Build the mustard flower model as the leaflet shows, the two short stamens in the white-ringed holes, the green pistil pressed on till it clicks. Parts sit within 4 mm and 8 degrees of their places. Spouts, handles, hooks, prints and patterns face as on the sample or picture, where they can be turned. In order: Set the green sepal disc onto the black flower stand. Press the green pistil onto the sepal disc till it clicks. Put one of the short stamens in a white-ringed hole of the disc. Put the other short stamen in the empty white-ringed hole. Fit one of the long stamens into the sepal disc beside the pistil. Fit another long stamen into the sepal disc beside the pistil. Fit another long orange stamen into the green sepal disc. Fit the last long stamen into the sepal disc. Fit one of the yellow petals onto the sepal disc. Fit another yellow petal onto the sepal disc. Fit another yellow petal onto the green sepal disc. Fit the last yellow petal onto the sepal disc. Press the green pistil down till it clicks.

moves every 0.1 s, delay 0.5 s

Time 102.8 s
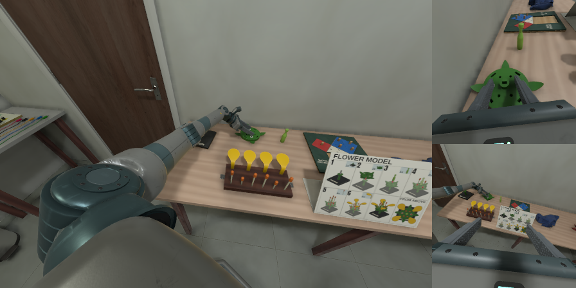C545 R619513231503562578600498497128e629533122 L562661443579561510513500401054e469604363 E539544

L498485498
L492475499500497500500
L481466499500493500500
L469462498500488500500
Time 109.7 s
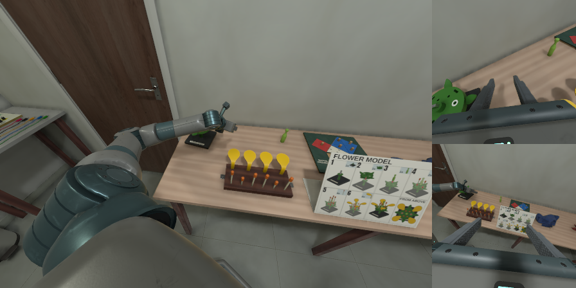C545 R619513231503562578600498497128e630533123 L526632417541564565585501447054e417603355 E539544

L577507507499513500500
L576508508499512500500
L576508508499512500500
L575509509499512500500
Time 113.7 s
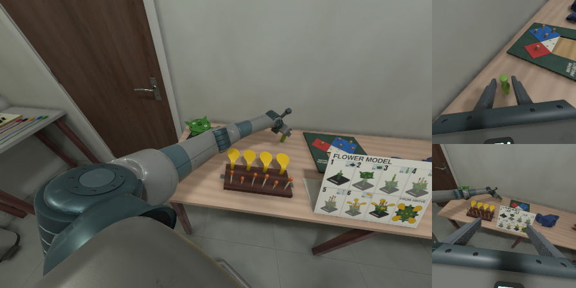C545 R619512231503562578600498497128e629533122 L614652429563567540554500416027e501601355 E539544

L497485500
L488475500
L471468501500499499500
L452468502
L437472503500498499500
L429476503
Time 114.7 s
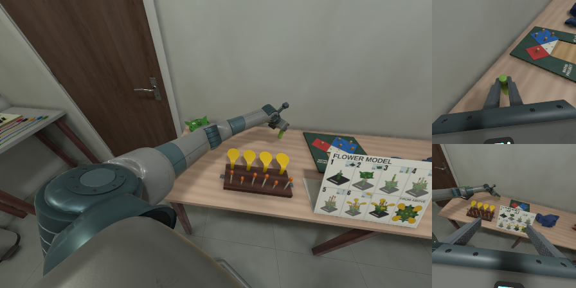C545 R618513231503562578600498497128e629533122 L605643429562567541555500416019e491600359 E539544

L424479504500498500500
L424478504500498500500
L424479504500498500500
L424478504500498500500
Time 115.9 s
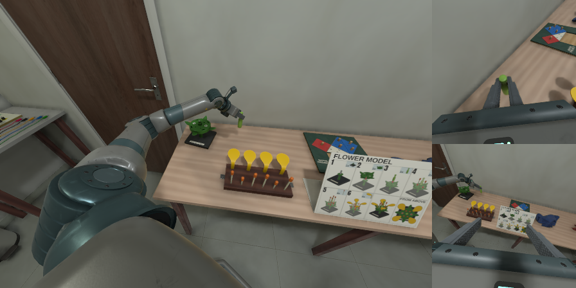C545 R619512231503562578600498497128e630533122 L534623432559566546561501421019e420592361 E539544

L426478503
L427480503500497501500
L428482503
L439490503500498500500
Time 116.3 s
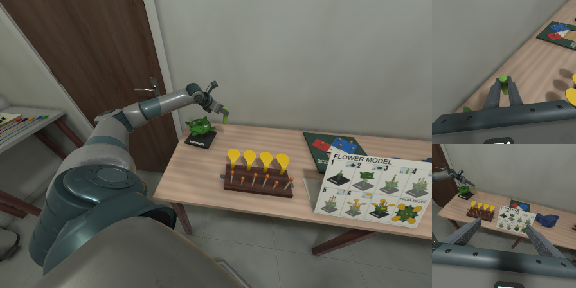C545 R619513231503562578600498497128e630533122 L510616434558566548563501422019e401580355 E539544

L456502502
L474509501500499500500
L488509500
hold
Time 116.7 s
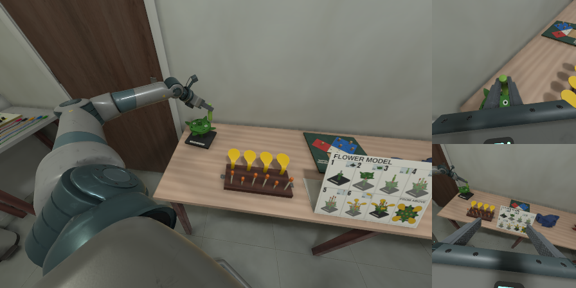C545 R619513231503562578600498497128e630533123 L490611435557566549565501424019e389569348 E539544

hold
hold
L499499498
hold
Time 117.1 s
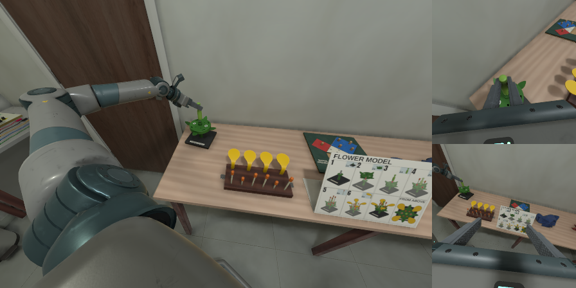C545 R619513231503562578600498497128e630533123 L477611436556566550566501425019e380557341 E539544

hold
hold
hold
hold
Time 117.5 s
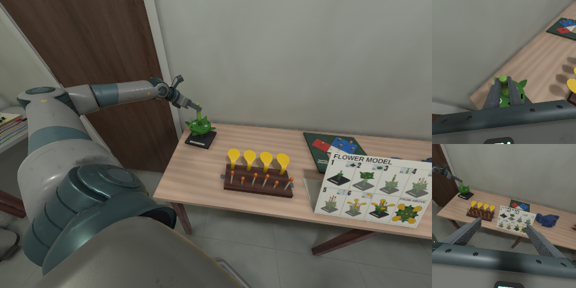C545 R619513231503562578600498497128e630533123 L476612435556566550566501425019e380556341 E539544

L501499498
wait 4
L501501498
L501503498
L501506498
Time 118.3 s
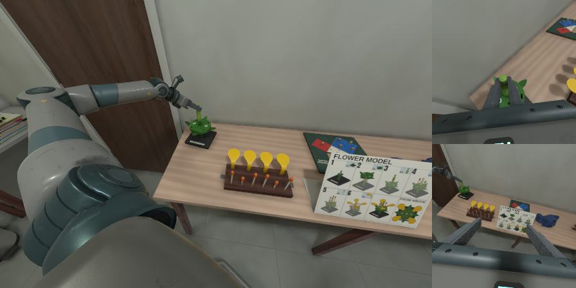C545 R619513231503562578600498497128e630533123 L476612435556566550566501425019e380556341 E539544

L500508498
L500510499
L500512499
L500512499
L501513499
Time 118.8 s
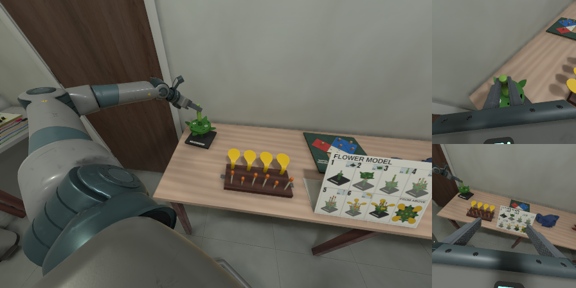C545 R619513231503562578600498497128e630533123 L477613435556566550566501425019e380557341 E539544

L501512499
L501513498
L501516498
L502519498
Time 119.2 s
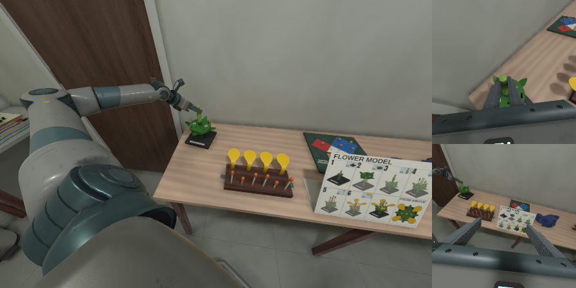C545 R619513231503562578600498497128e630533123 L477617435555566550566502425019e380557341 E539544

hold
hold
hold
L501516497
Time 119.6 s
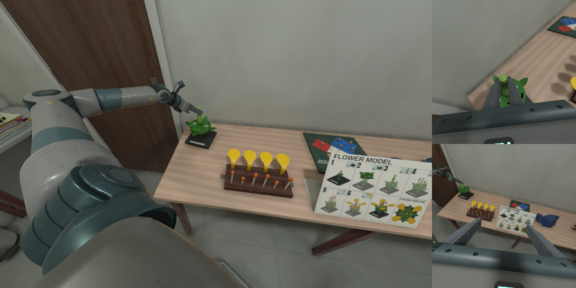C545 R619513231503562578600498497128e630533123 L477618436556565551566501425019e381559342 E539544

L501513498498500502500
L501509498499500502500
L500505498499500501500
L500501498
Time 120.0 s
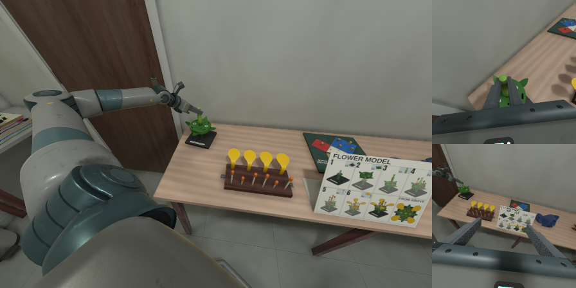C545 R619513232503562578600498497128e630533124 L477618437557564552567501426019e381559343 E539544

L500498498500500500500
hold
L500497498
hold
hold
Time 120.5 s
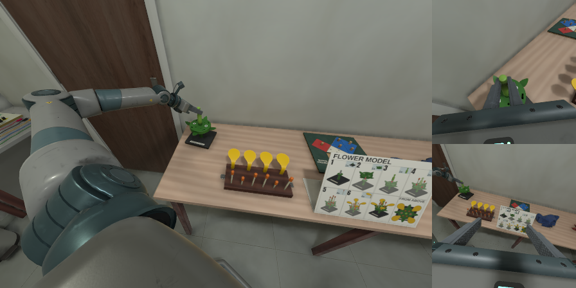C545 R619513231503562578600498497128e630533123 L477618436557564552567501426019e381558342 E539544

hold
hold
hold
L500497498500500500521
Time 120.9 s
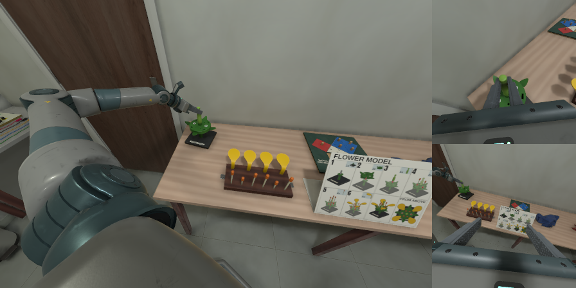C545 R619512231503562578600498497128e630533122 L477618436556564552567501426019e380557341 E539544

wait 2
L500500499
L497497497
L493491493
L490479487500501500500
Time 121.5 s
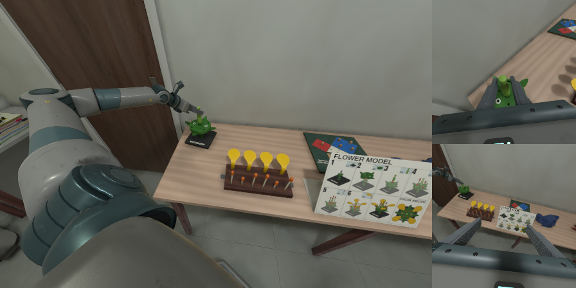C545 R619512231503562578600498497128e630533122 L477617436557564552567501426040e380557341 E539544

L491465481500502501500
L500460471500505502500
L515466458499510504500
L529477446498514506500
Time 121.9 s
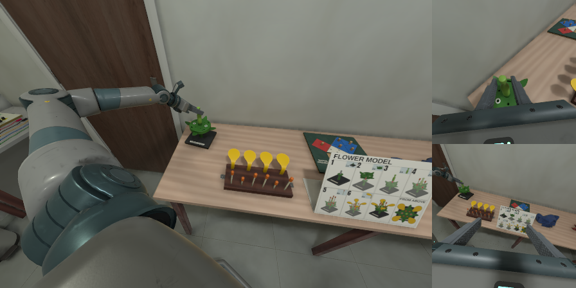C545 R619513231503562578600498497128e630533122 L476617435556564552567501426040e380557341 E539544

L537485439498517507500
L539490435497518507500
L539493434497518507500
L539498433497518507500
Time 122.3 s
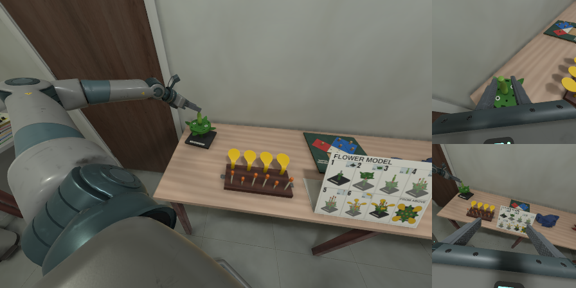C545 R619512231503562578600498497128e630533123 L475606428557565550564502423040e376547336 E539544

L539503433497519507500
L539509434497518507500
L538515436497518507500
L537521437498518507500
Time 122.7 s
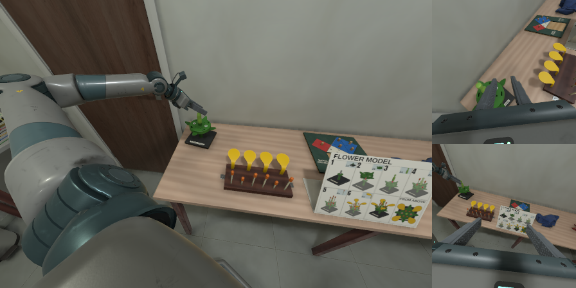C545 R619513231503562578600498497128e630533123 L486603411560570539551504414040e376546336 E539544

L536526438498517506500e529546523
L534531440498517506500e533544523
L533535441497516506500
L532537443497516506500
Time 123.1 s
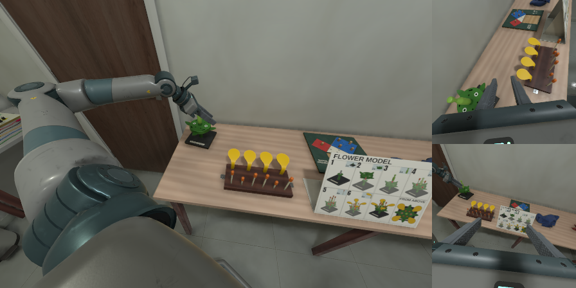C545 R619513231503562578600498497128e630533123 L498604391560576525533505406040e379553340 E539544

L532539444497515506500
L531540445498515506500
L531541446498515506500
L528545453498513505500
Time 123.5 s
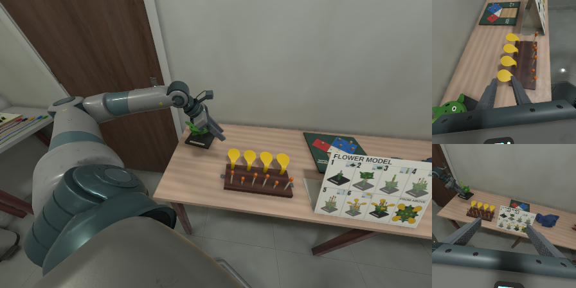C545 R619512231503562578600498497128e630533123 L511614369557581511512504401040e389570349 E539544

L523550464499510504500
L518550477
L515542487
L511529494
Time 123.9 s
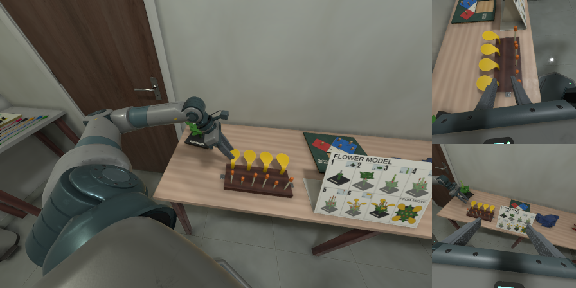C545 R619512231503562578600498497128e630532123 L520625354553585500498502400040e399582353 E539544

L507516497
hold
hold
hold
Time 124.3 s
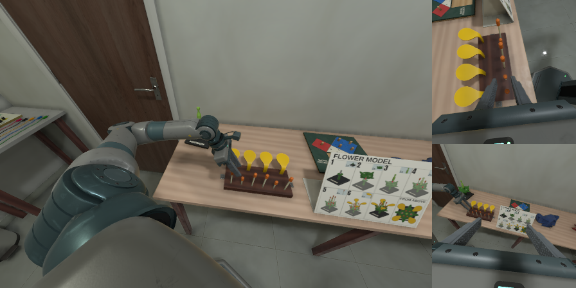C545 R619512231503562578600498497128e629533123 L528640344549587494487501401040e411596355 E539544

hold
hold
hold
hold
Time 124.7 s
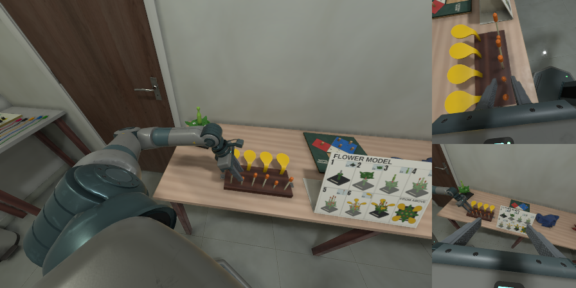C545 R619512231503562578600498497128e630533123 L531646343549587494487501401040e414601354 E539544

L498499500
L498499501
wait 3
L502506500499500500489
L505513499
L508519499
L509519498
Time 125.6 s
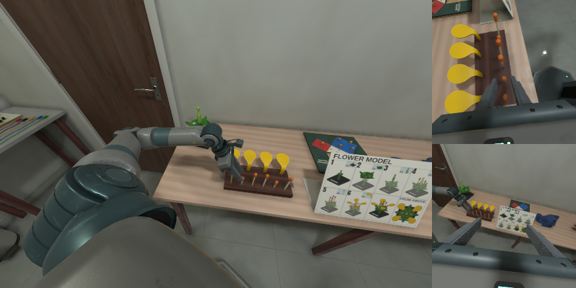C545 R619512231503562578600498497128e630533123 L530646343549587494487501401040e413601354 E539544

L507513498
hold
hold
L499500500
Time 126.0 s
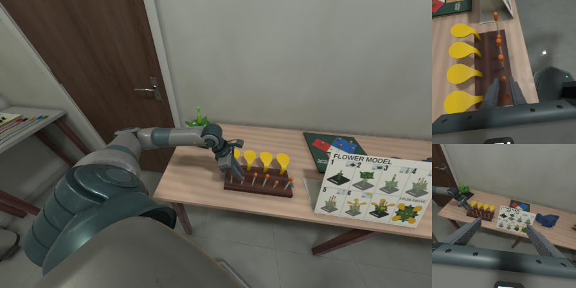C545 R619512231503562578600498497128e630533123 L531648343549587493487500401029e414602354 E539544

hold
hold
hold
L499499499500500500471
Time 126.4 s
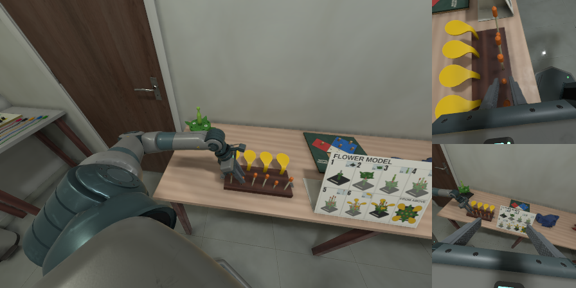C545 R619512231503562578600498497128e630533123 L534653343549587493487500401029e416606353 E539544

L499498499
hold
L499496499
L499491499
L499484499
L499476499
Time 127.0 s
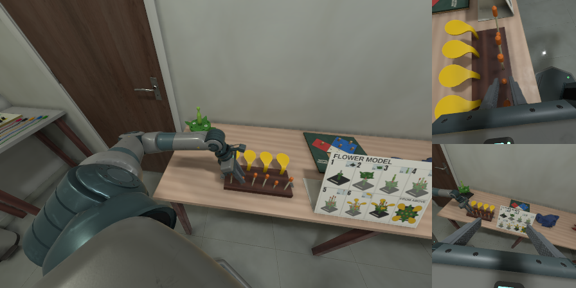C545 R619512231503562578600498497128e630533123 L534653343549587493487500401017e416606353 E539544

L499469499
L499461500
L498453501
L494444505500498500500
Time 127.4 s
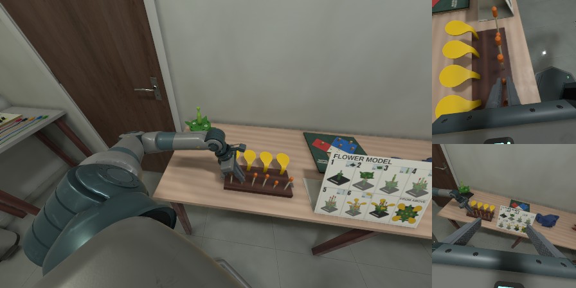C545 R619512231503562578600498497128e630533123 L534651343549587493487500401013e417605353 E539544

L486439511500494500500e496466513
L474443522500488500500e479460507
L462452533500483500500
L452462541500479500500
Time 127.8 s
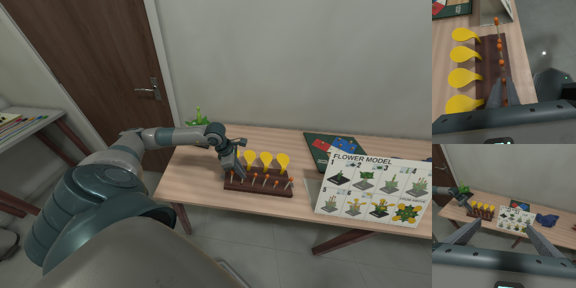C545 R619512231503562578600498497128e630533123 L534643342549587493487500401012e418602355 E539544

L447468546500477500500
L446472550500475500500
L447474552500475500500
L449476555500476500500
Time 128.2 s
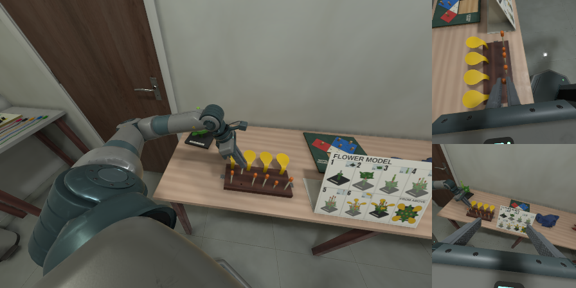C545 R619513231503562578600498497128e629533123 L530626346550587496492500400012e416593359 E539544

L450477557501476500500
L452479559501477500500
L454481561501477500500
L457483563501478500500
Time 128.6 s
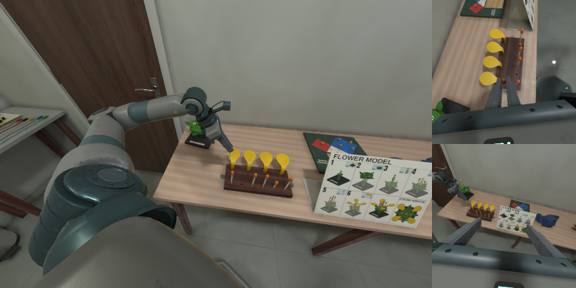C545 R619513231503562578600498497128e630533123 L515615359549587508516500401012e400579355 E539544

L459484566501478501500
L461486567501479501500
L462487568500479501500
L464489568501479500500
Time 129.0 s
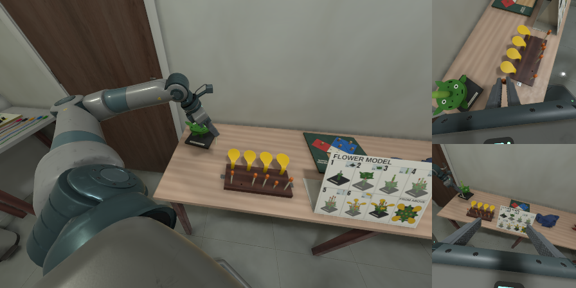C545 R619513231503562578600498497128e630533123 L498607379545587521544499410012e385562346 E539544

L465490569501480500500
L465492569501480500500
L466498568501480501500
L469513561501482501500
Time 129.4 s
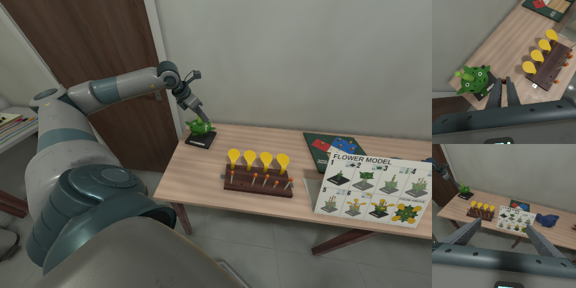C545 R619513231503562578600498497128e630533123 L485603400538587531563500423012e383559344 E539544

L474530551501485501500
L483547533501490501500
L490555517
L496552505
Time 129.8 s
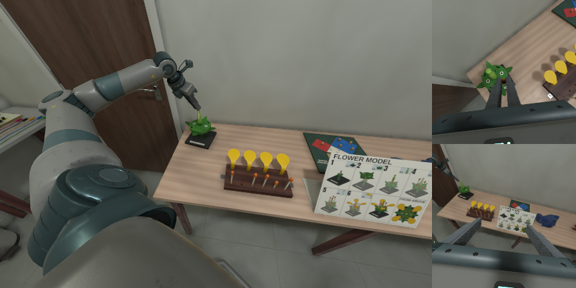C545 R619513231503562578600498497128e630533123 L475600419532587538577499436012e386562347 E539544

L499542500
L500526499
hold
hold
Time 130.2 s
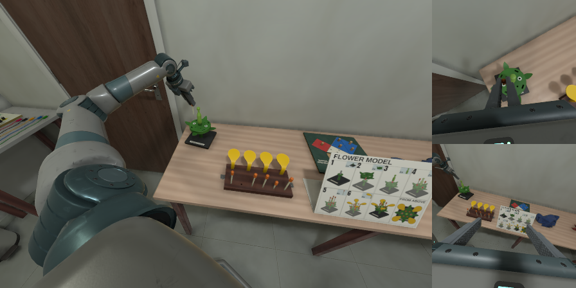C545 R619513231503562578600498497128e630533122 L466607436525587543587500450012e390568350 E539544

hold
hold
hold
hold
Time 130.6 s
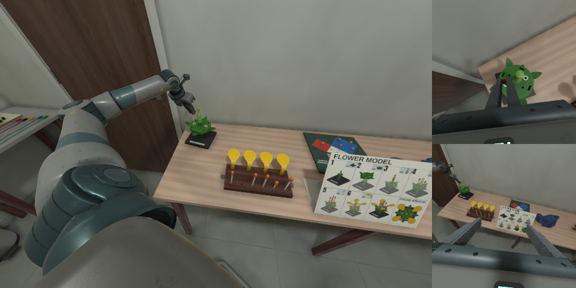C545 R619513231503562578600498497128e630533123 L465622438523587544588501452012e390571349 E539544

hold
hold
L500499498
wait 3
L500502498501500500500
L499505498
L499508498
L499510499
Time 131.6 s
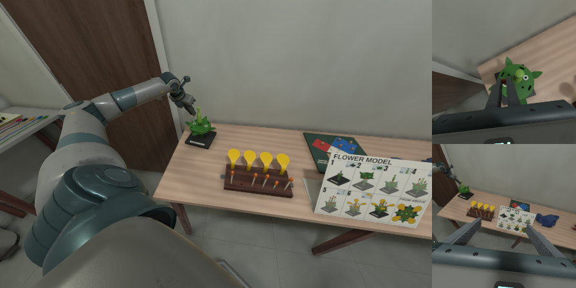C545 R619513231503562578600498497128e630533123 L466623438523587544588501452012e390571349 E539544

L500512499e500500500
L500515498
L500516499
L500516499
L500514499
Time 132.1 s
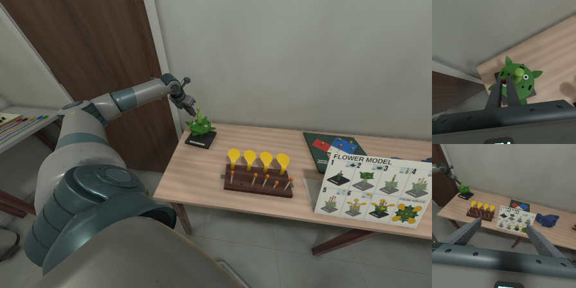C545 R619513231503562578600498497128e630533123 L466625438523586545588501452012e389571348 E539544

L500509499
L500504499
L500501498
L500500498
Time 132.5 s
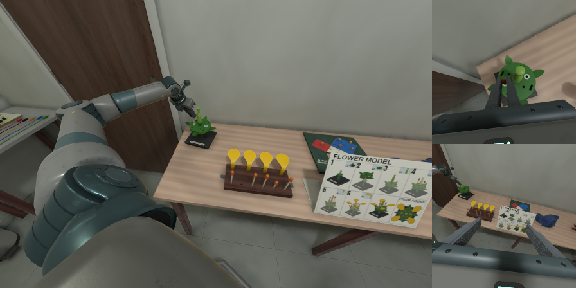C545 R619513231503562578600498497128e630533123 L465628438523586546588502452012e389571348 E539544

hold
hold
hold
L500500498500500499510
L500499498500500499509
